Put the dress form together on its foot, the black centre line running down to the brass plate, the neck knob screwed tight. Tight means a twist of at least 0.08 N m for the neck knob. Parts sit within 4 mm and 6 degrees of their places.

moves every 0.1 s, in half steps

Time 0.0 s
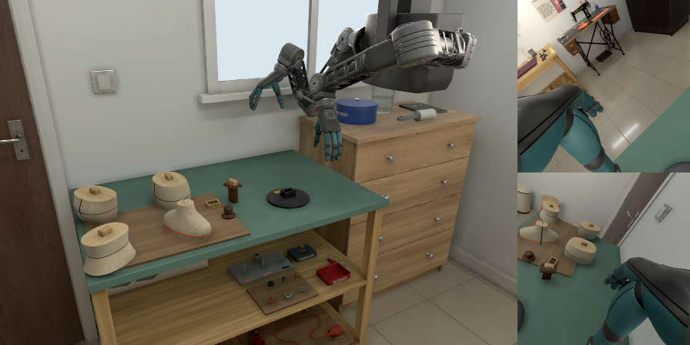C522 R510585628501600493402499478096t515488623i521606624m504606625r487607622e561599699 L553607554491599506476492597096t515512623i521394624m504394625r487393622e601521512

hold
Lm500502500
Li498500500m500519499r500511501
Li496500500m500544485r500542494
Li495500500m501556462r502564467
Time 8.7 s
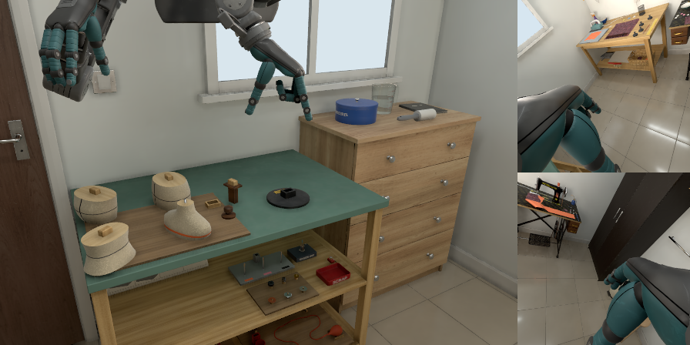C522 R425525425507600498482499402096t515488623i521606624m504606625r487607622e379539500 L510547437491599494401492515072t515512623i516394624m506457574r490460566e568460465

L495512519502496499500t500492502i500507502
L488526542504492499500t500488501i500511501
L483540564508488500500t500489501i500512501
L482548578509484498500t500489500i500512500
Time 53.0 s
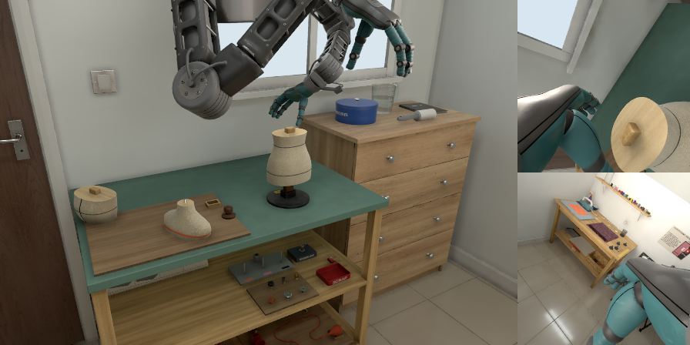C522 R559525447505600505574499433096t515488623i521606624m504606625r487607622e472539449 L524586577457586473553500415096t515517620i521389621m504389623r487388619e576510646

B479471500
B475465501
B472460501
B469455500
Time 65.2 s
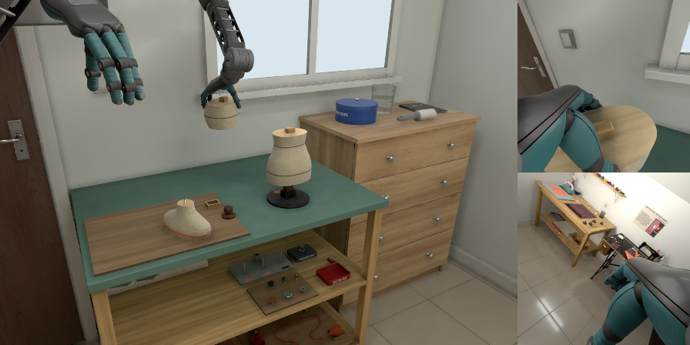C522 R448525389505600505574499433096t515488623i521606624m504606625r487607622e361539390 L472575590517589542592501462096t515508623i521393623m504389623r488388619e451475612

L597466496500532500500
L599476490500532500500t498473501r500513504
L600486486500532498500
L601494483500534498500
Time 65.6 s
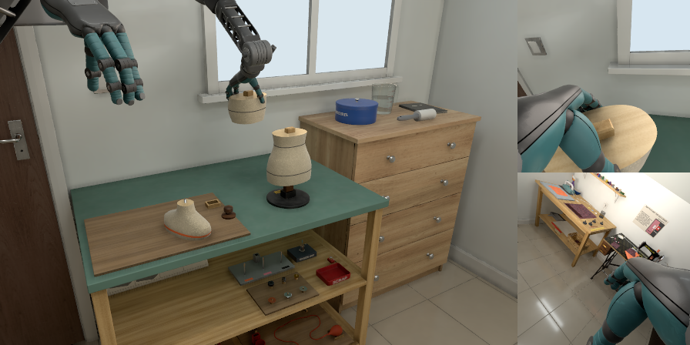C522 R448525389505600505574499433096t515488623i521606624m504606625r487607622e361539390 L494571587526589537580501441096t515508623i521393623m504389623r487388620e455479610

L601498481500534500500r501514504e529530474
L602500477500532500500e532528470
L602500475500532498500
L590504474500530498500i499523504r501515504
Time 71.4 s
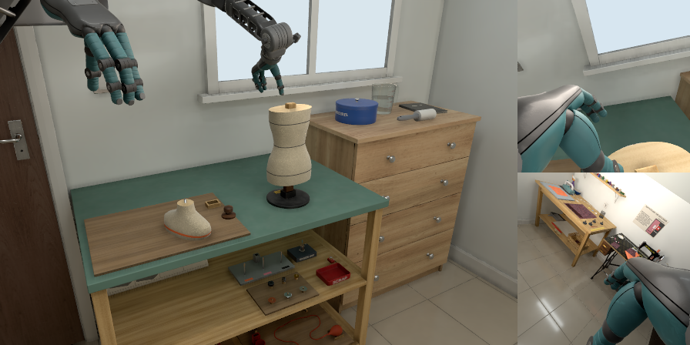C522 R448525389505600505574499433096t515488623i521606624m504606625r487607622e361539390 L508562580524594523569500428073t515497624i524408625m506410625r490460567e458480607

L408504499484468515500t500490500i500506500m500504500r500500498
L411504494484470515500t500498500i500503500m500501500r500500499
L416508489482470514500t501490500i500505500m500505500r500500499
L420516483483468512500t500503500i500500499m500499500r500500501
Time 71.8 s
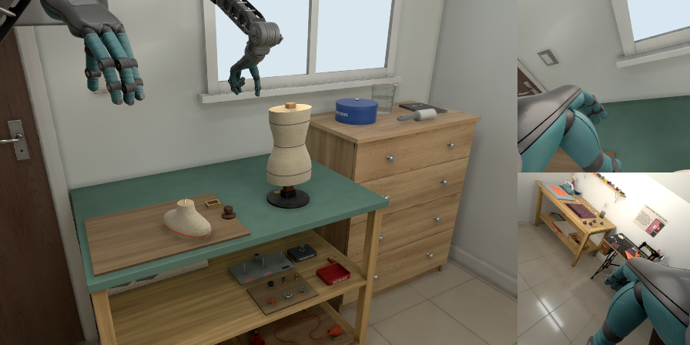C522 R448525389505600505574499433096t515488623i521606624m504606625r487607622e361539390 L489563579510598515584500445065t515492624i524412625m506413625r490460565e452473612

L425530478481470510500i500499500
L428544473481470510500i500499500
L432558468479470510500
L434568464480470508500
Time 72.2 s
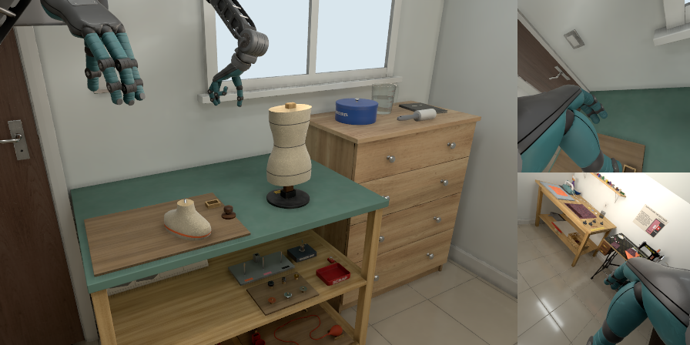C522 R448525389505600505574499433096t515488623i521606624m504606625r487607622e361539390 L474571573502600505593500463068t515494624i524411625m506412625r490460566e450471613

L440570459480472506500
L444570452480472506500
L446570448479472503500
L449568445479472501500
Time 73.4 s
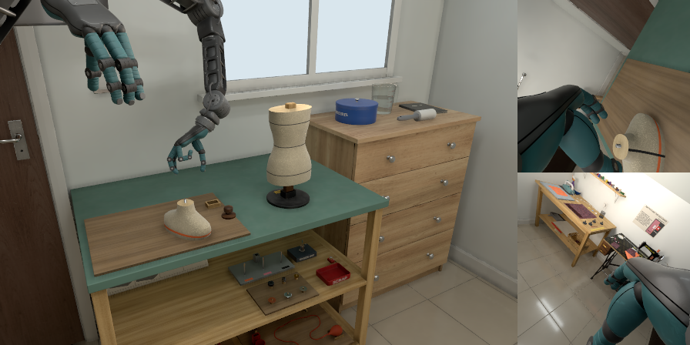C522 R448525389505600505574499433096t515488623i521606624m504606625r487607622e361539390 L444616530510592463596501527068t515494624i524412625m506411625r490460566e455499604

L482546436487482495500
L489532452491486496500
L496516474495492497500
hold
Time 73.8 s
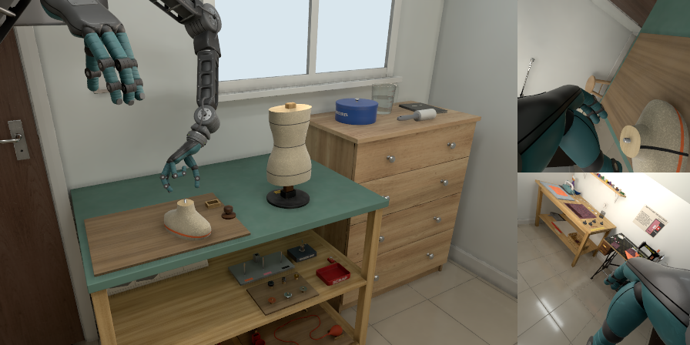C522 R448525389505600505574499433096t515488623i521606624m504606625r487607622e361539390 L442624519517589458593500538068t515494624i524412625m506411625r490460566e453508599

L500500500
hold
L500502500
L500510500
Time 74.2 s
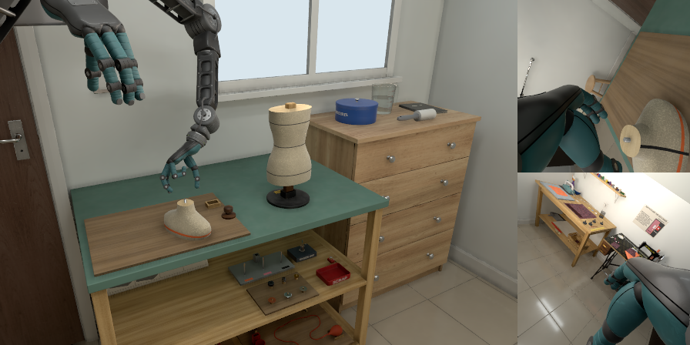C522 R448525389505600505574499433096t515488623i521606624m504606625r487607622e361539390 L442624519517589457593500537068t515494624i524412625m506411625r490460566e453508599

L500520500
L498532500
L500542502
L500546500
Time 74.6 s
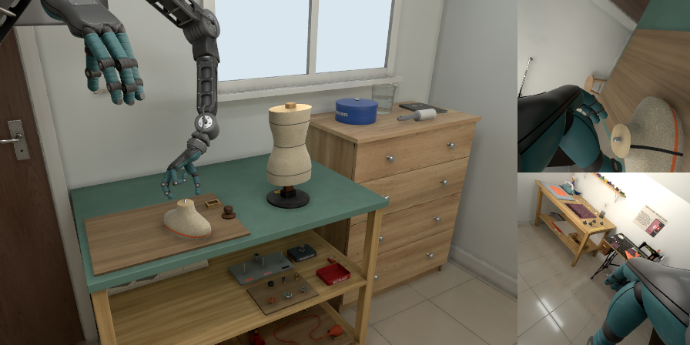C522 R448525389505600505574499433096t515488623i521606624m504606625r487607622e361539390 L442631519517589457593500537068t515494624i524412625m506411625r490460566e452513597

L502546500t500495500i500505500m500505500
L500536500
L500524500t500495500i500505500m500505500
L500512502t500496500i500505500m500505500
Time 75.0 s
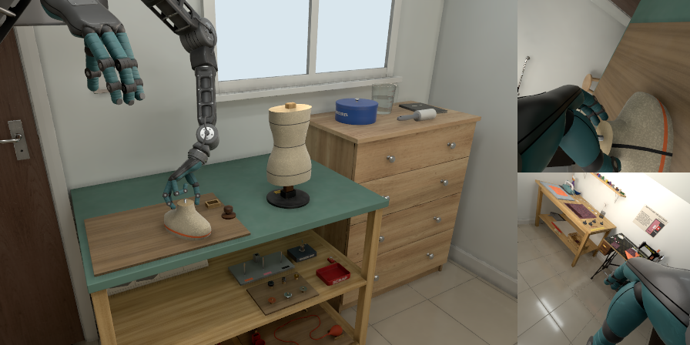C522 R448525389505600505574499433096t515488623i521606624m504606625r487607622e361539390 L442639519517589457593500537059t515490624i524416625m506416625r490460566e450519593

Lt500501500i500501500m500501500
Lt500492500i500504500m500503500r500500499
Lt500496500i500505500m500504500r501500500
Lt500496500m500505500
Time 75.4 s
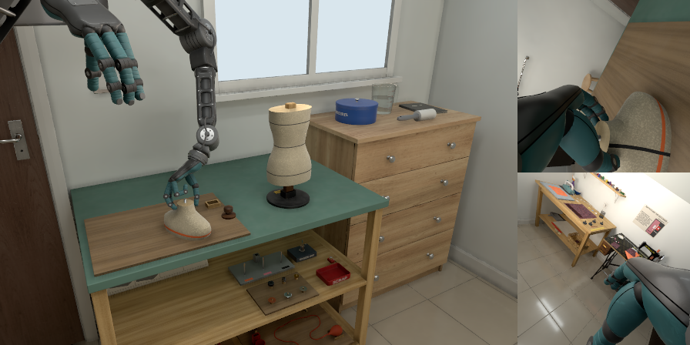C522 R448525389505600505574499433096t515488623i521606624m504606625r487607622e361539390 L442639519517589457593500538053t515487625i524420625m506419625r490459566e449519593

Lt500502500i499500500m500505500
Li500499500m500505500
Lt500499500i500501500m501500500
Lt501486498i500507499m500505498r499500498
L502500500t502474495i499513498m500510497r499500497
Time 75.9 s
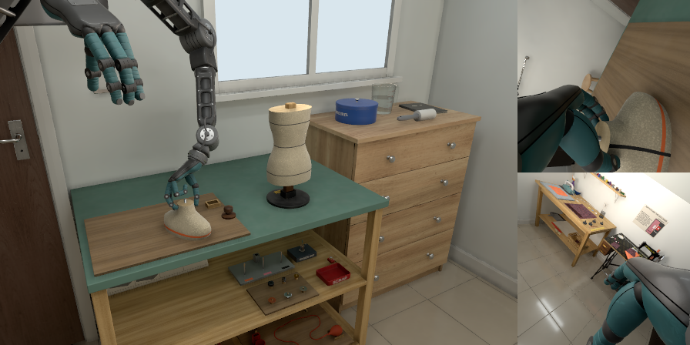C522 R448525389505600505574499433096t515488623i521606624m504606625r487607622e361539390 L442639519517589457593500537050t515487625i524421625m507423625r491460566e449519593

Lt502468492i499516497m499515495
Lr500500497
Lt502469492i498518497m499517495r500500497
hold
Lr500499497
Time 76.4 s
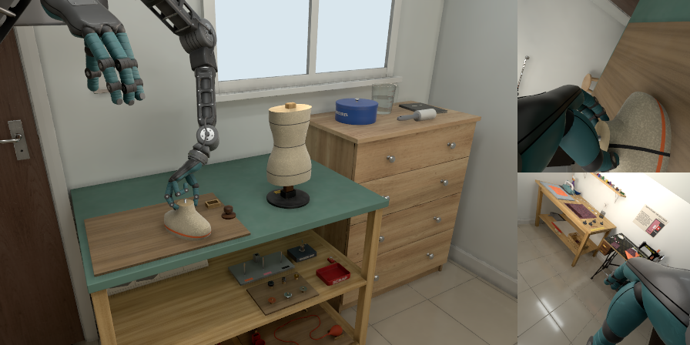C522 R448525389505600505574499433096t515488623i521606624m504606625r487607622e361539390 L442639519517589458593500538046t515484624i524423625m506425625r490459561e449519593

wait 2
Lt502468492m500515496r500499497
L502500499
hold
L502500499
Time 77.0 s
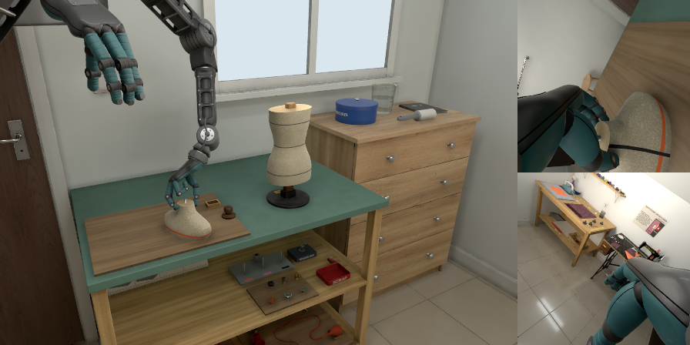C522 R448525389505600505574499433096t515488623i521606624m504606625r487607622e361539390 L442639519517589458593500538046t515484624i524423625m506425625r490458557e450519593

hold
hold
L500490500
L500478500
L500468502
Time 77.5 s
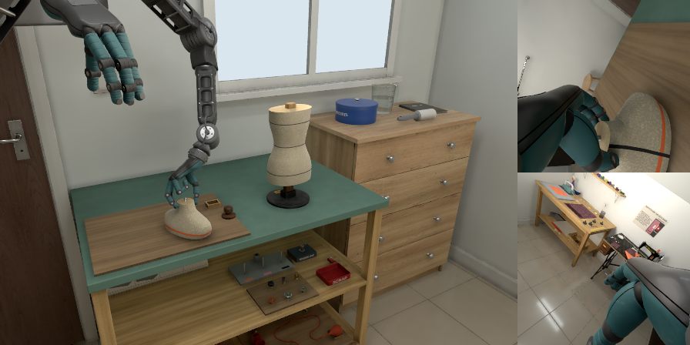C522 R448525389505600505574499433096t515488623i521606624m504606625r487607622e361539390 L442638519517589458593500538046t515484624i524423625m506425625r490458556e450518594

L500460502
L502454500
L505452503500498500500
L512442509500494500500
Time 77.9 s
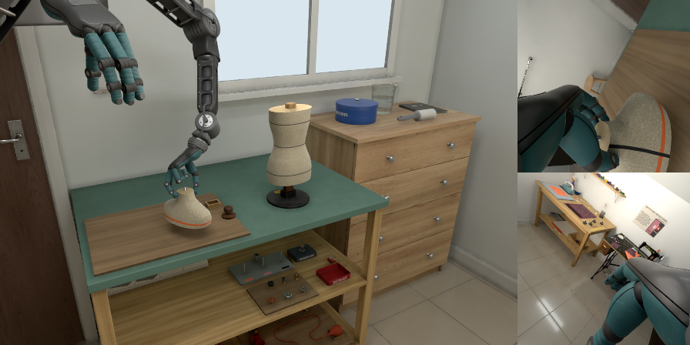C522 R448525389505600505574499433096t515488623i521606624m504606625r487607622e361539390 L443627519517589458592500538046t515484624i524423625m506425625r490458556e452511598

L523432516498490500500
L536422523498486500500
L541416528500484502500
L544410531500482502500
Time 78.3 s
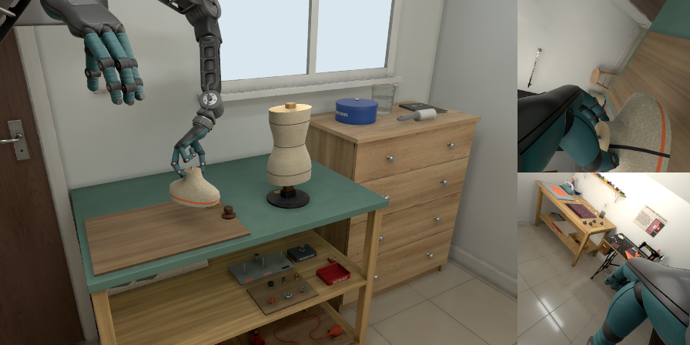C522 R448525389505600505574499433096t515488623i521606624m504606625r487607622e361539390 L450611524521589460588500547046t515484624i524423625m506425625r490458556e453496606

L546410531500480500500
L546410531500480500500
L547410529498482500500
L547410529498482500500
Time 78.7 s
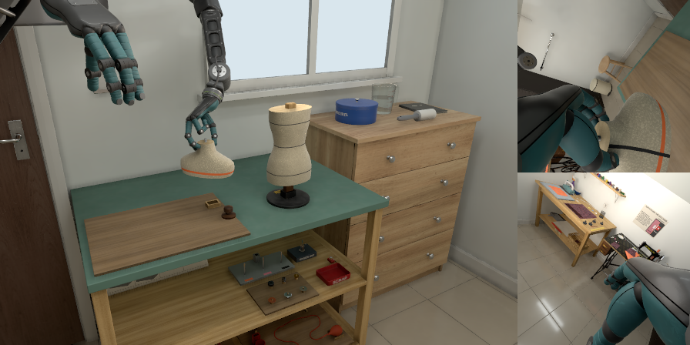C522 R448525389505600505574499433096t515488623i521606624m504606625r487607622e361539390 L459593530526589463581500558046t515484624i524423625m506425625r490458556e450476613

L546410531500482500500
L546410531500480500500
L547410529498480500500
L547412529498482500500
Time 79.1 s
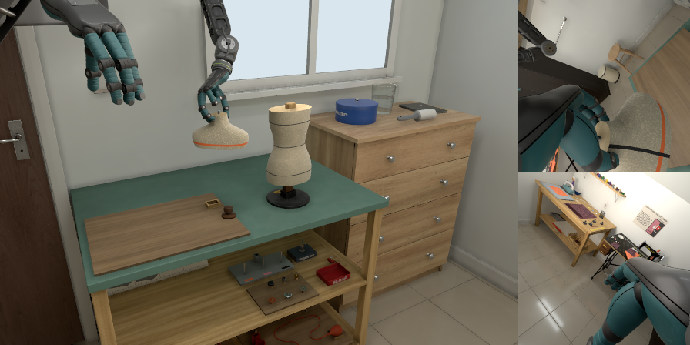C522 R448525389505600505574499433096t515488623i521606624m504606625r487607622e361539390 L469574538531589467572500569046t515484624i524423625m506425625r490458556e444456615

L546412531500482500500e452434505
L546412531500480500500
L548416534498480500500
L555430538498478500500
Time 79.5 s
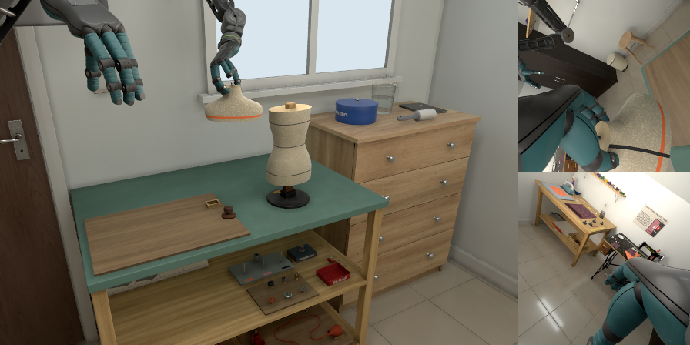C522 R448525389505600505574499433096t515488623i521606624m504606625r487607622e361539390 L479554545536589472562500579046t515484624i524423625m506425625r490458556e433442616

L562446541500474500500
L573468548500470500500
L582486554500468500500
L585496557500466500500
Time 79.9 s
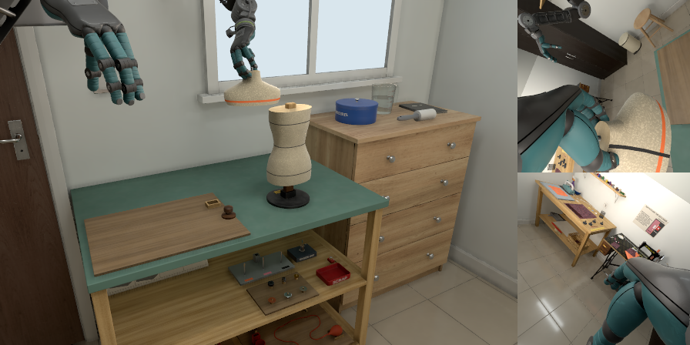C522 R448525389505600505574499433096t515488623i521606624m504606625r487607622e361539390 L496544557541589481541501591046t515484624i524423625m506425625r490458556e430440616

L585498557500464498500
L587500559500464498500
L585500557500466498500
L578504551500468498500
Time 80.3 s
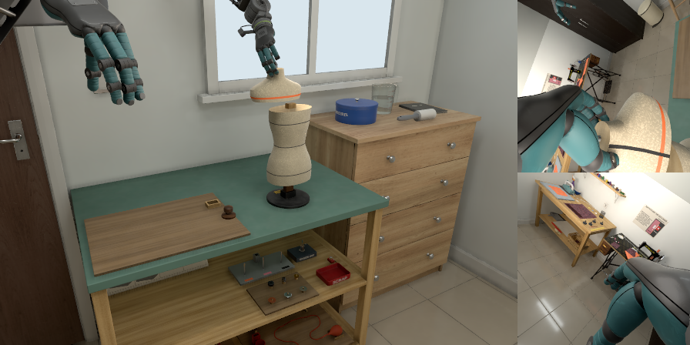C522 R448525389505600505574499433096t515488623i521606624m504606625r487607622e361539390 L513544568545589491519501598046t515484624i524423625m506425625r490458556e434444616

L568508545500472498500
L546512531500480500500
L526514519500488500500
L512508509
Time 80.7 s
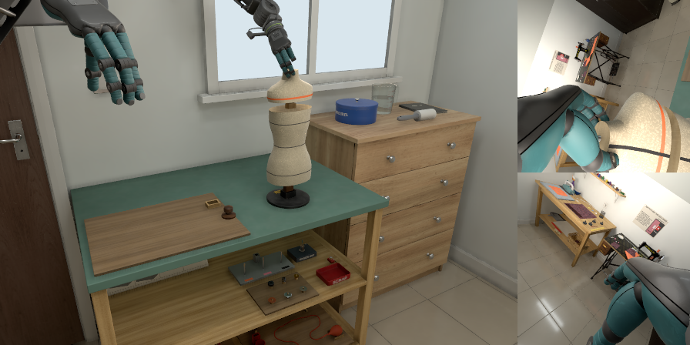C522 R448525389505600505574499433096t515488623i521606624m504606625r487607622e361539390 L526547577545589499500501600046t515484624i524423625m506425625r490458556e438448616

L503502503
hold
hold
L498502500
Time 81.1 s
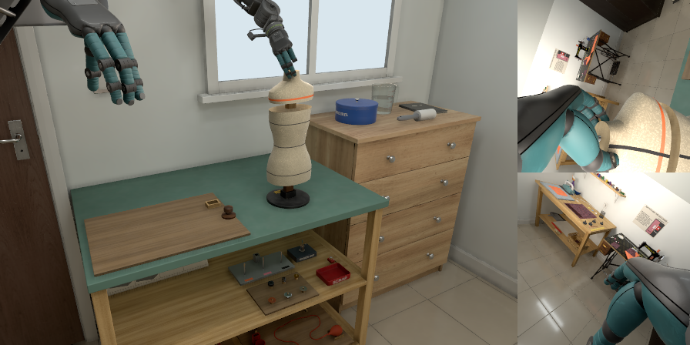C522 R448525389505600505574499433096t515488623i521606624m504606625r487607622e361539390 L527547578546589499500501600046t515484624i524423625m506425625r490458556e438448616

L498506500502498500500
L500508498
L500508498
L500508500
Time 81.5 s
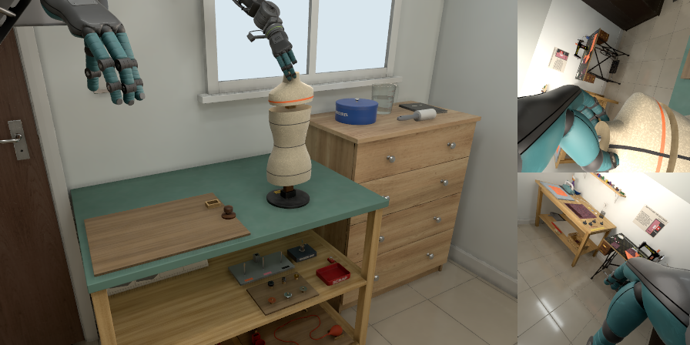C522 R448525389505600505574499433096t515488623i521606624m504606625r487607622e361539390 L527549577545589500499500600046t515484624i524423625m506425625r490458556e439449616

L500510500
L500510500
L500510500
L500510500
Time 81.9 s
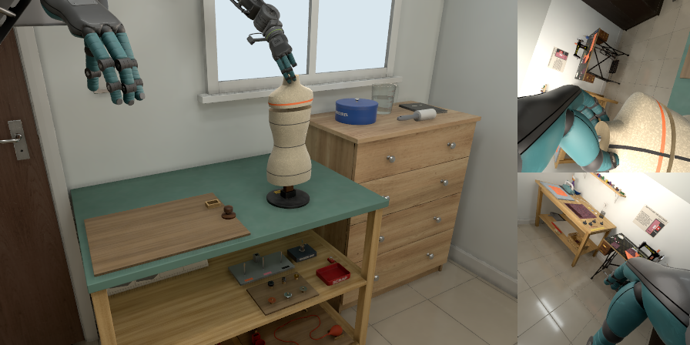C522 R448525389505600505574499433096t515488623i521606624m504606625r487607622e361539390 L527551577545589500499500600046t515484624i524423625m506425625r490458556e440450616

L500512500
L500512500
L500510500
hold
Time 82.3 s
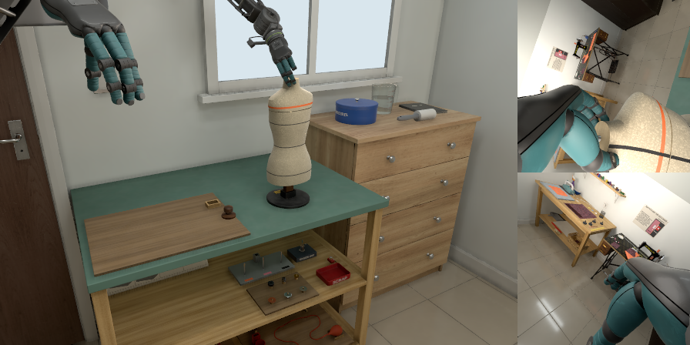C522 R448525389505600505574499433096t515488623i521606624m504606625r487607622e361539390 L527554577545589500499500600046t515484624i524423625m506425625r490458556e441452616

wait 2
Lt502473494i499515497m500513496r500499499
L500498500t501488498i499506499m500506498
Lt500501500i500499500m500499500r500501500
Lt500503500i500497500m500497500r500501501
L500498500t500504500i500495500m500495500
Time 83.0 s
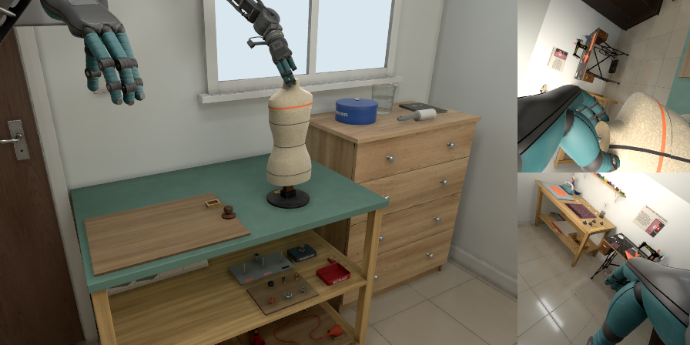C522 R448525389505600505574499433096t515488623i521606624m504606625r487607622e361539390 L527554577545589500499500600050t515487624i524421625m506423625r490458556e441452616

L500496500t500511500i500487500m500487500r500501504
L500484500t500509500i500491500m500490500r500501505
L498470500t500505500i500495500r500502506
L495454497500500502500r500501506
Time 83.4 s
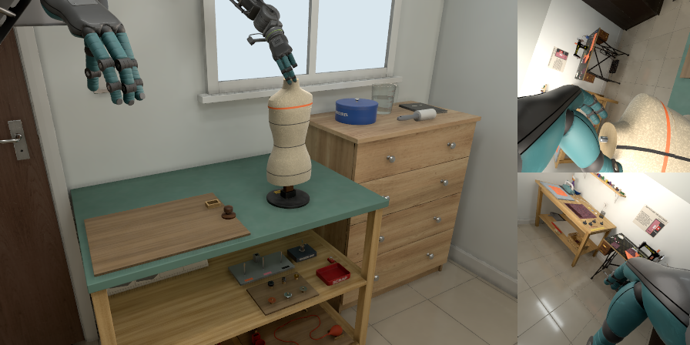C522 R448525389505600505574499433096t515488623i521606624m504606625r487607622e361539390 L527550577546589500499500600070t515496624i524411626m506412625r490459561e439450616

L487446493499500504500e478466499
L472454481500498508500
L452470466499496512500r500500501
L435484452498496518500
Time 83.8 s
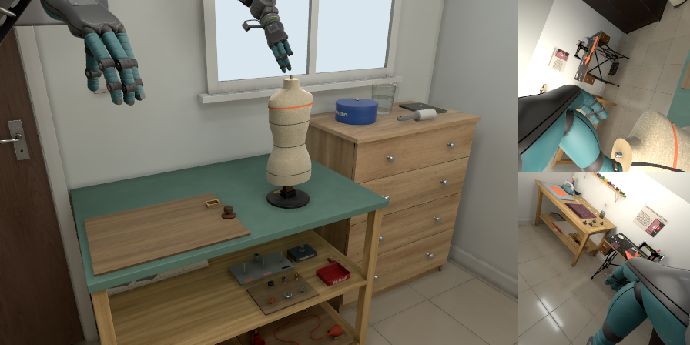C522 R448525389505600505574499433096t515488623i521606624m504606625r487607622e361539390 L520541573540591501497500600069t515495624i524411626m506412625r490460565e435441615

L423494445499496520500t500494500i500505500m500505500
L419500444499496522500t500490500i500510500
L421508444499496522500m500505500
L433524451498496518500t500496500i500504500m500505500
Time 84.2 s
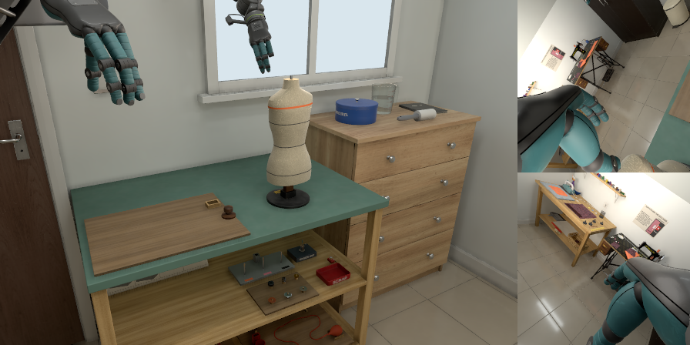C522 R448525389505600505574499433096t515488623i521606624m504606625r487607622e361539390 L502541561525597501494500600054t515487624i524420626m506416625r490460566e433431611

L446544461499496514500t500497500i500502500m500505500
L457568472499498512500i500503500m500502500
L468586480498498508500t501487498i499508499m500505499r500500498
L475596484499498506500t500496500i500502500m500503500r501500500
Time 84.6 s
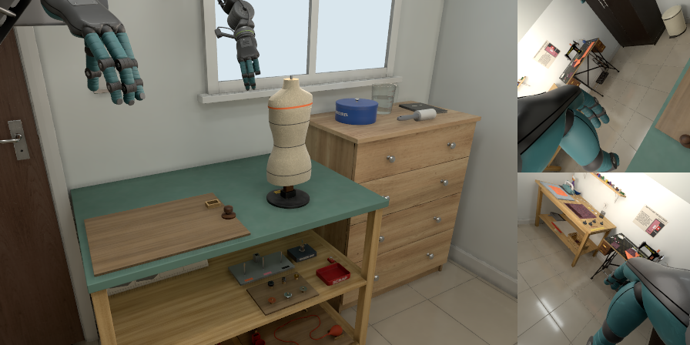C522 R448525389505600505574499433096t515488623i521606624m504606625r487607622e361539390 L492555554517599501491501600046t515483624i524424625m506421625r490460565e440437611

L479600485501500506500t500502500i500498500m500501500r500500501
L481600485501500506500
L479598485499498506500
L477598484499498504500
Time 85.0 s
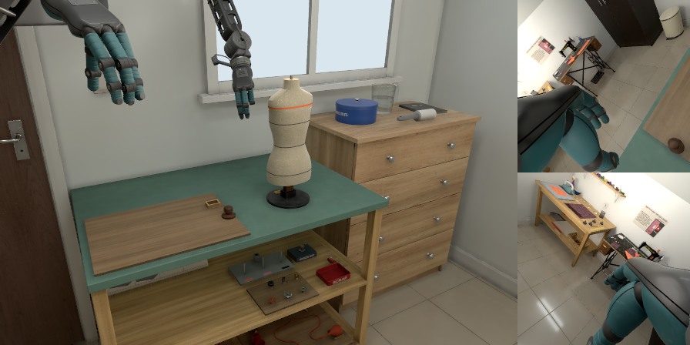C522 R448525389505600505574499433096t515488623i521606624m504606625r487607622e361539390 L487577551512599500490501600047t515484624i524422625m506422625r490460566e448455613

L477600484501500504500
L479600485501500506500
L478600487501498506500
L478598487499498504500
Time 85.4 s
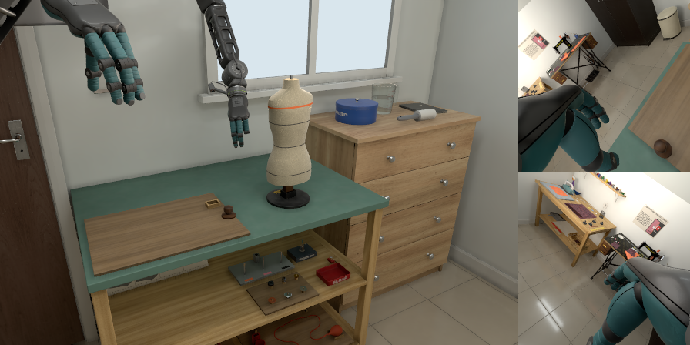C522 R448525389505600505574499433096t515488623i521606624m504606625r487607622e361539390 L482599547507600501489500599048t515484624i524422625m506422625r490460566e450477613

L479598485499498504500
L477600484501498506500e495590478
L479598485501500506500e497588470
L481596485499500504500
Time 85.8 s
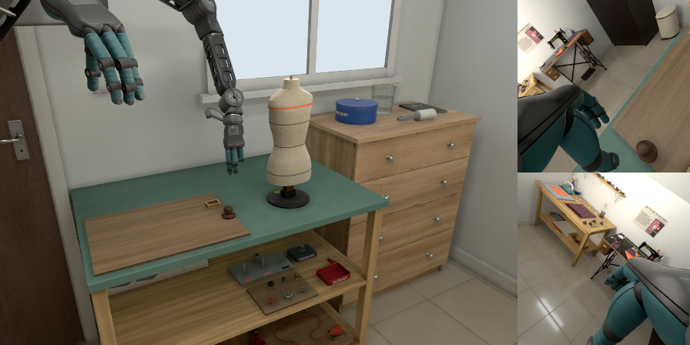C522 R448525389505600505574499433096t515488623i521606624m504606625r487607622e361539390 L478621544503600500489500599048t515484624i524422625m506422625r490460566e448497608

L478592487499498504500
L482578490501498504500
L490556491
L495530497500500500500
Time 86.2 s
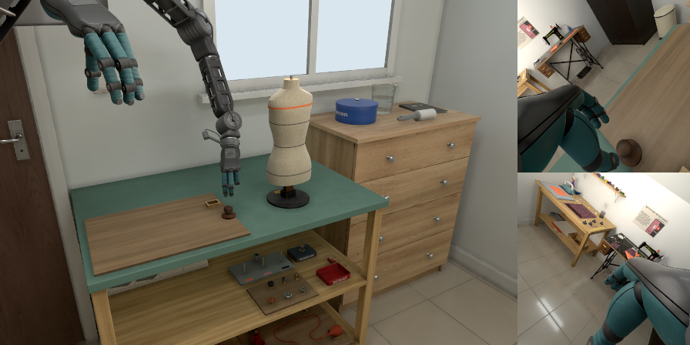C522 R448525389505600505574499433096t515488623i521606624m504606625r487607622e361539390 L474638541500600500488500599048t515484624i524422625m506422625r490460566e445513602

hold
hold
hold
L500508498
